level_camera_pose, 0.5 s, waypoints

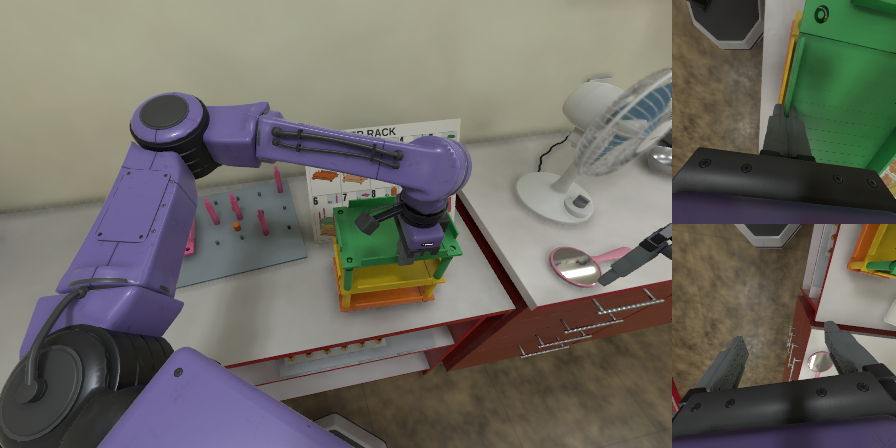R 366 319 132, 0 100 0, -49 0 87, 94. L 127 457 292, 1 100 0, -13 0 99, 3. Base. Head 27 51. Camera 691, 0 78 63, 100 0 0
R591580283500600500451500587094 L532614323501600500487500599003 B500500500 E500500

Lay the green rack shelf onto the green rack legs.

R592580283 L532619323501600501487499599000
